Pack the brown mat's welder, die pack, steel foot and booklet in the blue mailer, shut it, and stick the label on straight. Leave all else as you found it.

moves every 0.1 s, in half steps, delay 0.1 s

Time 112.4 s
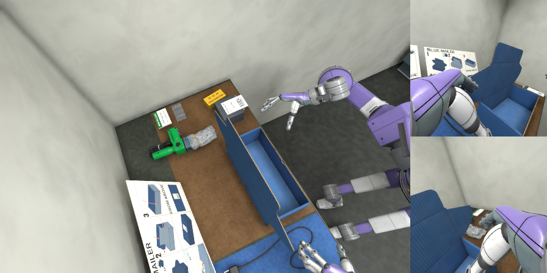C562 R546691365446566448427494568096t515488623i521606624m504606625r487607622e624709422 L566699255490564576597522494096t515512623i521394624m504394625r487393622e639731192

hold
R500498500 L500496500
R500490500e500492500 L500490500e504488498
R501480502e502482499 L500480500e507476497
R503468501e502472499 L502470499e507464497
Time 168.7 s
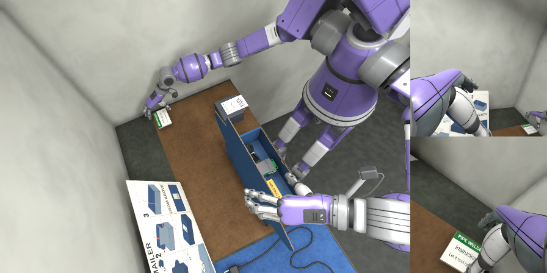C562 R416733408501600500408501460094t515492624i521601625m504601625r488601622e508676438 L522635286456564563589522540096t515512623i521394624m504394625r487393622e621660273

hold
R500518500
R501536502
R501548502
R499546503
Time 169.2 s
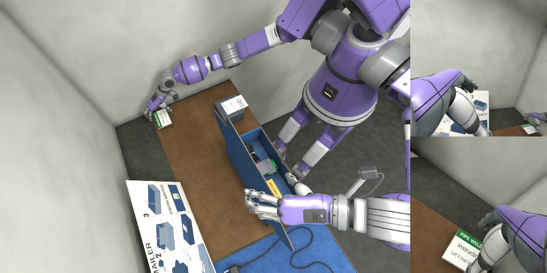C562 R416738408501600500408501460094t515492624i521601625m504601625r488601622e508677437 L522635286456564563589522540096t515512623i521394624m504394625r487393622e621660273

R500540500
R500534500
R500524500
R500520500
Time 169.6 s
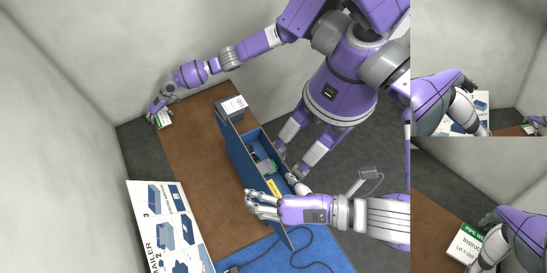C562 R416746408501600500408501460094t515492624i521601625m504601625r488601622e507676432 L522635286456564563589522540096t515512623i521394624m504394625r487393622e621660273

R500512500
R500504500
hold
hold
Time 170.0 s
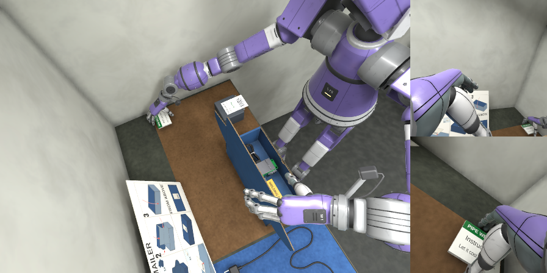C562 R416748408501600500408501460094t515492624i521601625m504601625r488601622e506676430 L522635286456564563589522540096t515512623i521394624m504394625r487393622e621660273

hold
hold
hold
R499500503
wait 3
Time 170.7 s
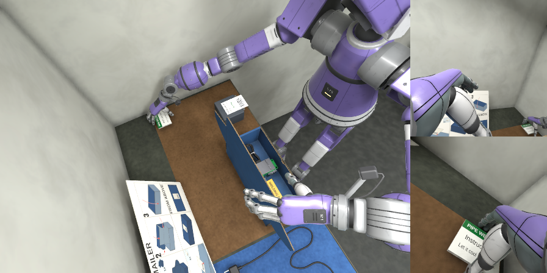C562 R416748408501600500408501460094t515492624i521601625m504601625r488601622e506676430 L522635286456564563589522540096t515512623i521394624m504394625r487393622e621660273

Rt500505500i500495500m500494500r500495500
hold
Rt500505500i500496500m500494500r500495500
Rt500504500i500496500m500495500r500495500
Rt500505500i500496500m500495500r500495500
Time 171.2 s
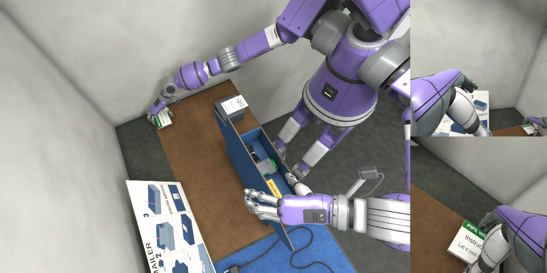C562 R416748408501600500408501460082t515498624i521595626m504595625r488596622e506676430 L522635286456564563589522540096t515512623i521394624m504394625r487393622e621660273

Rt500505500i500496500m500495500r500495500
Rt500505500i500496500m500495500r500495500
Rt500504500i500496500m500495500r500495500
Rt499500500i500496500m499500500r500495500
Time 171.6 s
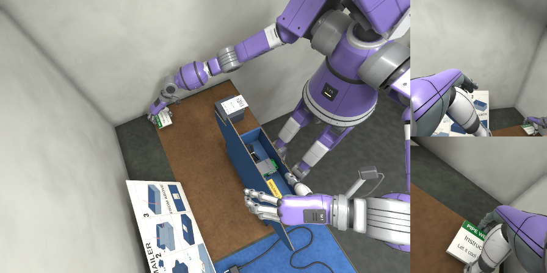C562 R416748408501600500408501460072t516503624i521590626m504589625r488589622e506676430 L522635286456564563589522540096t515512623i521394624m504394625r487393622e621660273

Rt499502500i500501500m499500500r499500500
Rt500509500i500498500m500498500r499500500
Rt501517500i500494500m501496500r500499500
Rt501519500i500490500m501494500
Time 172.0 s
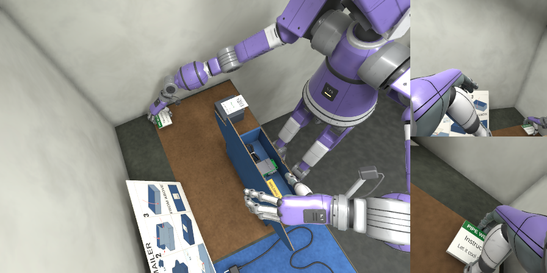C562 R416748408501600500408501460071t515504624i521589626m504589625r487589622e506676430 L522635286456564563589522540096t515512623i521394624m504394625r487393622e621660273

Rr501497500
Rt500519499i499489500m500493499
hold
hold
R500484500
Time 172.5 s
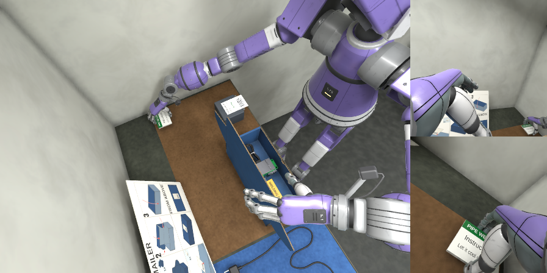C562 R416748408501600500408501460069t516505624i521589625m504589625r488589622e506676430 L522635286456564563589522540096t515512623i521394624m504394625r487393622e621660273

R501464497499500498500
R506444489496500491500
R515438476490500483500
R529436456481502471500
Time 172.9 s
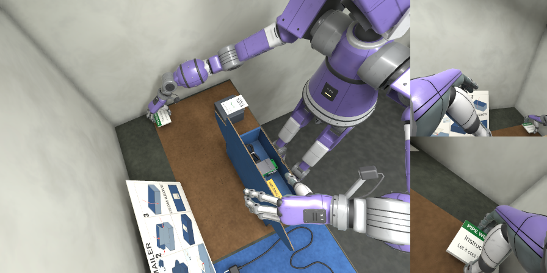C562 R417742408503600500408503460069t516505624i521589625m504589625r488588622e507676434 L522635286456564563589522540096t515512623i521394624m504394625r487393622e621660273

R541448440476502462500
R552452420479498463500
R556458411490490474500
R559462412506484495500
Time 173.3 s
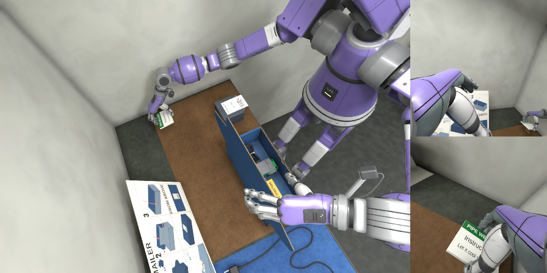C562 R425730396525596486410518459069t516505624i521589625m504589625r488588622e505674433 L522635286456564563589522540096t515512623i521394624m504394625r487393622e621660273

R557464417519482513500
R549474434520486520500
R532484455516492515500
R516492477509496509500
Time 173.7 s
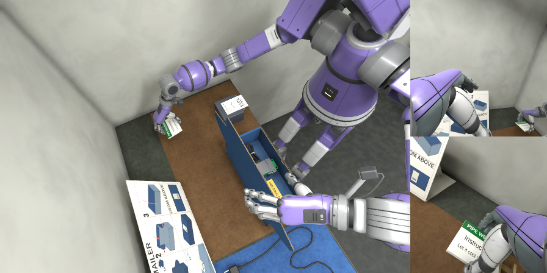C562 R437723380522598498414518452069t516505624i521589625m504589625r488588622e509679432 L522635286456564563589522540096t515512623i521394624m504394625r487393622e621660273

hold
R500500500
hold
hold
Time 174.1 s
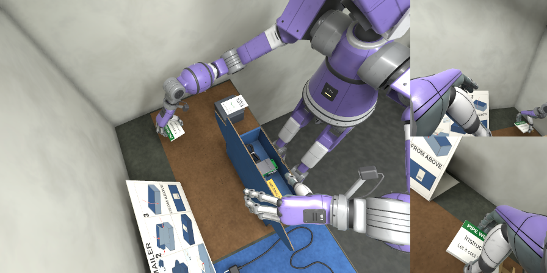C562 R439722377518598502414516451069t516505624i521589625m504589625r488588622e510680432 L522635286456564563589522540096t515512623i521394624m504394625r487393622e621660273

B496504497
B491510491
B484518484
B478524478
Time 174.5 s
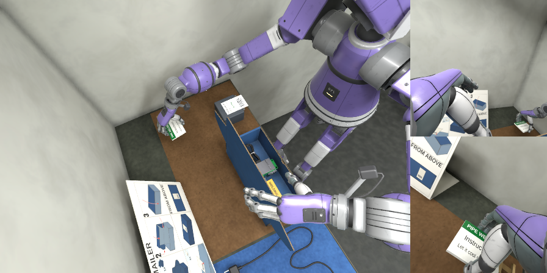C562 R441723379518598501414517453069t516505624i521589625m504589625r488588622e513680432 L523635287457564563590522538096t515512623i521394624m504394625r487393622e622660272

B473529473
B470533470
Rt499518499i501490500m500493500 B468536468
B468536467
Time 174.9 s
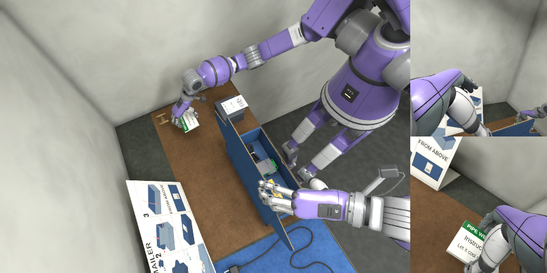C562 R458723389518598500410517459069t516505624i521589625m504589625r488588622e531680436 L533635290462564567592522531096t515512623i521394624m504394625r487393622e629660268

B469535468
B470534469
B474529474
B478524478
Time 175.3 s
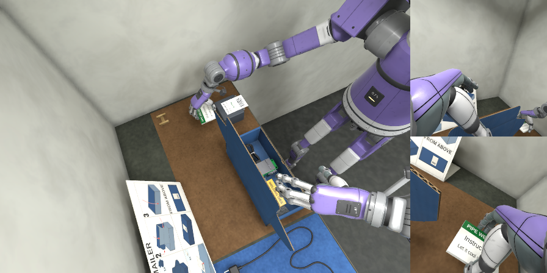C562 R478722397518598498407516468069t515504624i522588625m504588625r488588622e556680438 L544635292468564570595522523096t515512623i521394624m504394625r487393622e637660262

B484517484
B490511490
hold
hold
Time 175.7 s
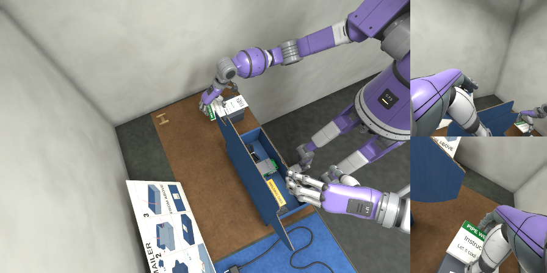C562 R488722401518598498405516472069t515504624i522588625m504588625r488588622e569680438 L549635293471564571596522519096t515512623i521394624m504394625r487393622e641660258

hold
hold
hold
hold
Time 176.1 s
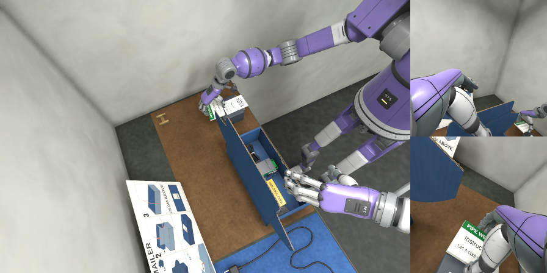C562 R487722401518598498406516472069t515504624i522588625m504588625r488588622e569680438 L548635293471564571596522519096t515512623i521394624m504394625r487393622e641660258

hold
hold
R520494491492502493500
R542486481483506486500
R567476468475510478500t501519499i499490500m499493499
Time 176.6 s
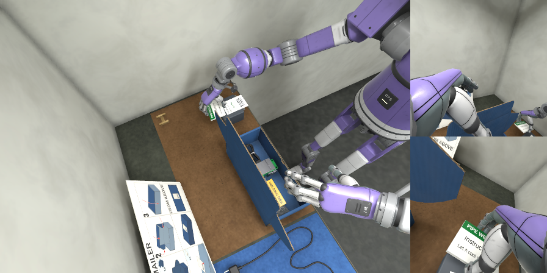C562 R488722400520598496406518472069t515504624i522588625m504588625r488588622e569681438 L548635293471564571596522519096t515512623i521394624m504394625r487393622e641660258

R582472454472510473500
R590470442476506476500
R591468430482504480500
R588466417494498487500
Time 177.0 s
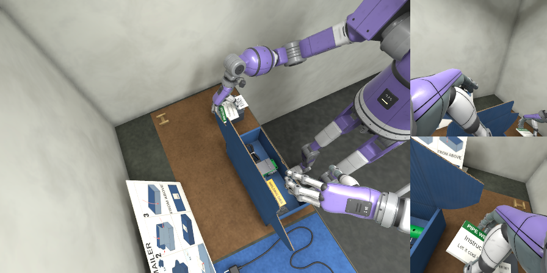C562 R505716391534592478408528474069t516504624i521588625m503588625r488588622e575685440 L548635293471564571596522519096t515512623i521394624m504394625r487393622e641660258

R581468407504494494500
R573470399506494495500
R567472395504496494500
R561476391499496494500
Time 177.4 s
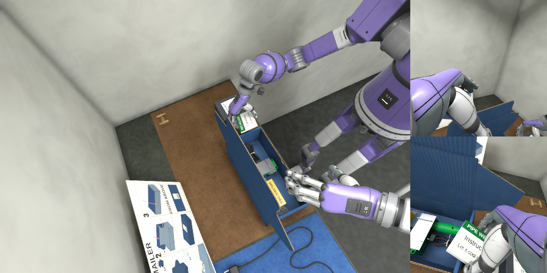C562 R522710373539589478410533472069t516504624i521588625m503588625r488588622e577690434 L548635293471564571596522519096t515512623i521394624m504394625r487393622e641660258

R554482390499496498500
R547488385502494505500
R541490381507492515500
R536494376511490524500
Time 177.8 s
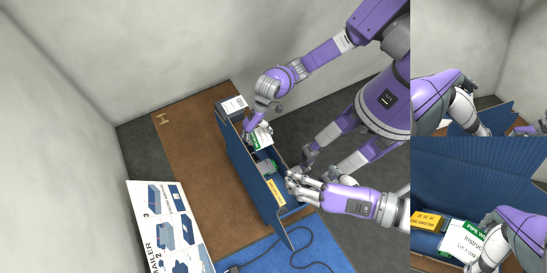C562 R534706350540589480411534470069t516504624i521588625m503588625r488588622e576691420 L548635293471564571596522519096t515512623i521394624m504394625r487393622e641660258

R532498376511488530500t499519499m501494499e476476427
R529502375513488534500e457452438
R526508377514488535500e458444431
R521518390512488532500e485462423
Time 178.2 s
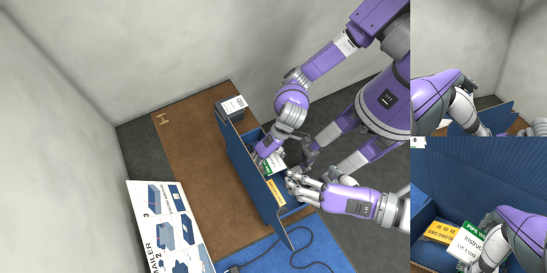C562 R540706324523597491408519465069t516505624i521588625m503588625r488588622e571686404 L548635293471564571596522519096t515512623i521394624m504394625r487393622e641660258

R520528403510488528500e509480423
R514534434506492519500e517494446
R508534464503496512500e515502471
R501526488
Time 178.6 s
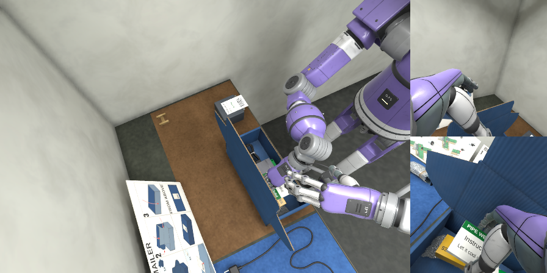C562 R544711305504600500409503459069t515505624i521588625m504588625r488588622e571680389 L548635293471564571596522519096t515512623i521394624m504394625r487393622e641660258

hold
R500500500
hold
R500504500
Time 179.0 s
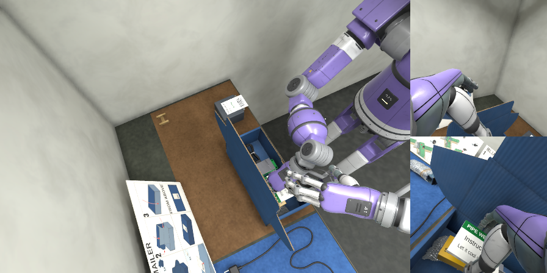C562 R544714303502600500409502458069t515505624i521588625m504588625r488588622e572681388 L548635293471564571596522519096t515512623i521394624m504394625r487393622e641660258

R500520500498500501500
R500540500
R500554500
R499556498
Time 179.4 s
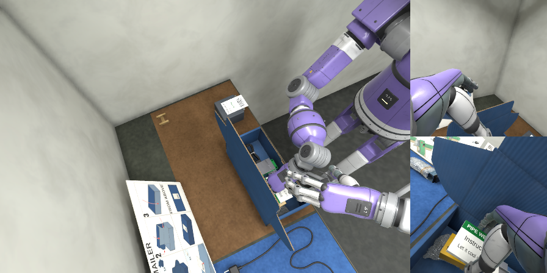C562 R544719303501600500409501458069t515505624i521588625m504588625r488588622e573682388 L548635293471564571596522519096t515512623i521394624m504394625r487393622e641660258

R500550500
R500542500
R500528500
R500520500
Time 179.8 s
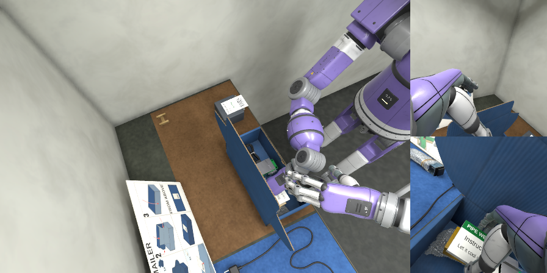C562 R544729303501600500409501458069t515505624i521588625m504588625r488588622e576685389 L548635293471564571596522519096t515512623i521394624m504394625r487393622e641660258

R500512500
hold
hold
hold
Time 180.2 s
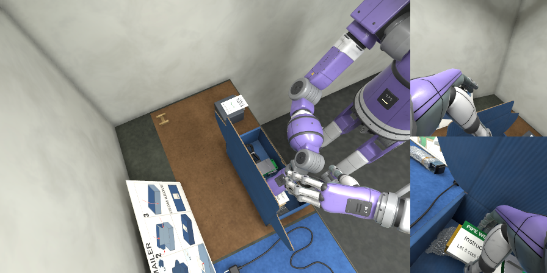C562 R544731303501600500409501458069t515504624i521588625m504588625r488588622e576686389 L548635293471564571596522519096t515512623i521394624m504394625r487393622e641660258

Rt500509500i500495500m500497500r500499500 L500504500504492498500t500495501i500505501m500506500r500506500
Rt499500500i500499500m500499500r500499500 L500510500507484497500t500489501i500511501m500511500r500511500
R500498500t500499500i500501500m500501500r500501500 L502516499510474493500t500489501i500512501m500512500r500512500
Rt500499500i500502500m500502500r500502500 L502520499513468490500t500488500i500512500m500512500r500512500
R500494500t500499500i500503500m500503500r500503500 L502522499518464485500t500496500i500502500m500501500r500506500
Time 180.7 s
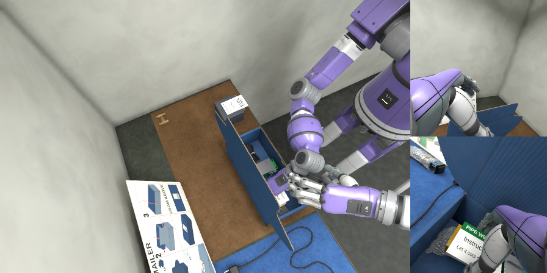C562 R544731303501600500409501458072t515502624i521589625m504589625r488589622e576686389 L548637293465562570594519530082t515502624i521405626m504404625r488404622e644661258

R500488500t500498500i500503500m500503500r500503500 L502524499520462482500t500485500i500507500m500504500r500505500
R500470500t500493500i500507500m500508500r500508500e487490501 L501524497521462479500t500497500i500502500m500504500
R500450500t500494500e482484499 L499522498522462475500t500490500i500505500
R500430500i500504500r500505500e481480497 L499520498523466472500t500504500i500499500m500502500
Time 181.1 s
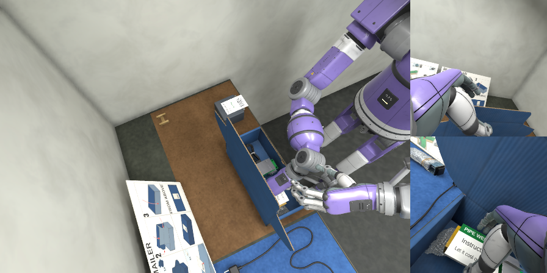C562 R544728303501600500409501458080t515499624i521594626m503594625r488594622e575685389 L548641292454557568583502555063t515490625i521413626m504411625r488412622e648662257

R499422507497500499500e480480500 L499520498523468472500i500499500
R496426530487504495500 L498520496524470471500
R492436561475508489500 L498520495525472469500
R486450596460514483500 L498518495527474468500
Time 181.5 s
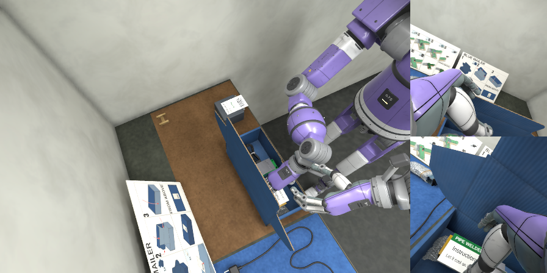C562 R544713305502600496409500459088t515495624i521598626m504598625r488599622e571682391 L548646292449555566566476571065t515493625i521413626m504413625r488412622e644662258

R484460621449516479500 L498518496528476470500
R484472635445518476500 L498518495528476470500
R482478635444520473500e550522675 L497518493531474471500
R480482632447524469500e558504663 L498520490531474471500
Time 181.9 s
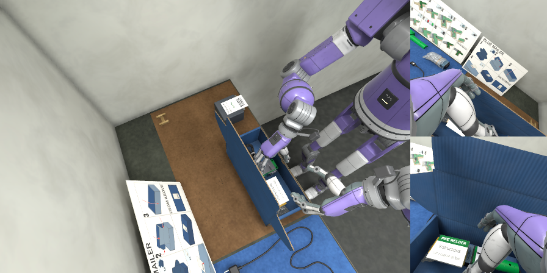C562 R541704326513592463405501469088t515495624i521598626m504598625r488599622e574690420 L547649291449553568545449573066t515494625i521413626m504413625r488412622e638660259

R480480625453526464500 L497522488530474473500
R476478618465528457500 L496522486530474473500
R472480603477528449500 L494524487532474474500
R470482579491528445500 L493524485533474476500
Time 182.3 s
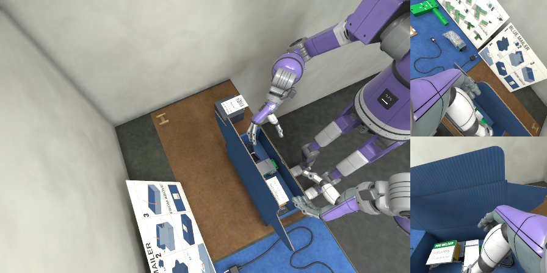C562 R537699351524570433403518484088t515495624i521598626m504598625r488599622e585688449 L546653288445547569519427565066t515494625i521413626m504413625r488412622e634661261

R470484560501526443500 L493526484533472476500
R471484544507526442500 L493528484534474478500e501496497
R470484535507526442500 L491530480534474478500e506494493
R470484531502530442500 L491530475536474477500e502500499
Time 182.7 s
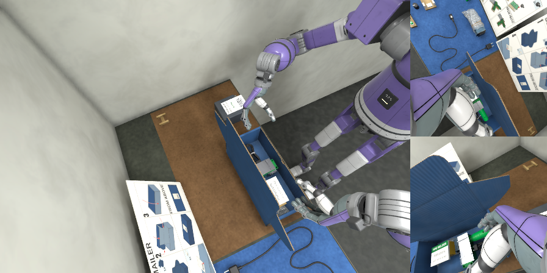C562 R531695364535556425416554501088t515495624i521598626m504598625r488599622e582683454 L545658286440540569495412547066t515494625i521413626m504413625r488412622e633661262

R469484525500532445500 L489532476537478479500
R469484518499534448500 L487532475537480479500
R468486512497536449500 L486536473537480479500
R465482505496540451500 L485538472538480478500
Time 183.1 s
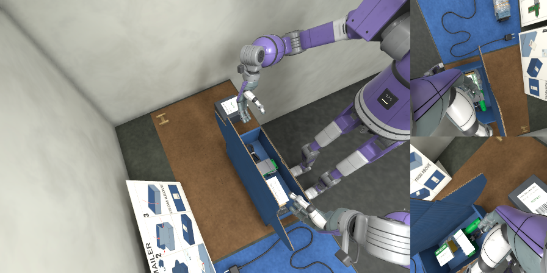C562 R525690370537541417447583517088t515495624i521598626m504598625r488599622e575679450 L542665280434531568474405519066t515494625i521413626m504413625r488412622e632662263

R461480500496540451500 L484540470539480480500
R455476494498540451500 L483536472536484482500
R450474487499538448500 L485532476530486484500
R448472482499536448500e454460466 L490522483521490488500
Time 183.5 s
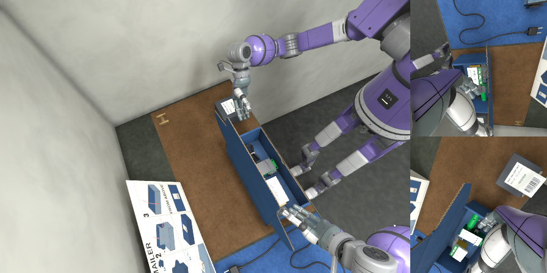C562 R516686370523527407486596525088t515495624i521598626m504598625r488599622e569677443 L539672274429523566460409488066t515494625i521413626m504413625r488412622e628663265

R447470480497536449500e454454466 L494516487514492492500
R445468481499536454500 L497508493507496497500
R448468477498534457500
R458476479500526465500
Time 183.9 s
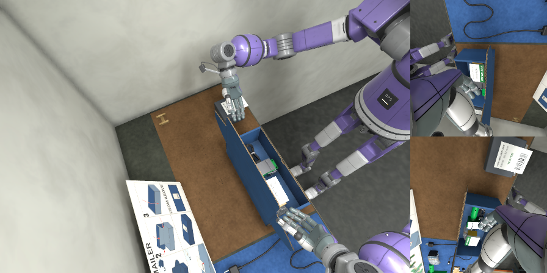C562 R505679365507520402527594522088t515495624i521598626m504598625r488599622e559669435 L537676271426519565456414475066t515494625i521413626m504413625r488412622e626663266

R472484486500518476500
R486492493499510487500
hold
hold
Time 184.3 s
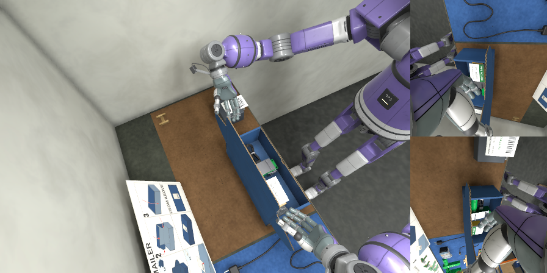C562 R498675362497520402548586516088t515495624i521598626m504598625r488599622e555664428 L537676271426519565456414475066t515494625i521413626m504413625r488412622e626663267

hold
R509500481t500506500i500496500m500494500r500496500 L491498519t500503500i500498500m500498500r500498500
R517500460 L481498541
R525500447502498504500t500505500i500496500m500494500r500495500 L476500555498502501500m500498500r500498500
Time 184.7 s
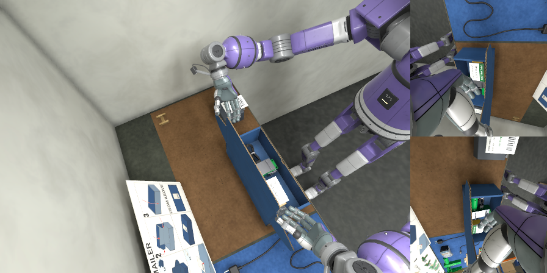C562 R499675359497519402548586515082t515498624i521595626m504595625r488596622e555664427 L536675274426519565456414475068t515495625i521412626m504412625r488411622e626663267

R523500453499498507500t500504500i500496500m500496500r500495500 L480500548495504504500
R518502468495494518500i500499500m500499500 L490500535491506515500
R509502487492492526500t500509500i500497500m500498500 L499502518487510524500
R506502499492490530500t500501500i500501500m500499500 L504504505484512527500
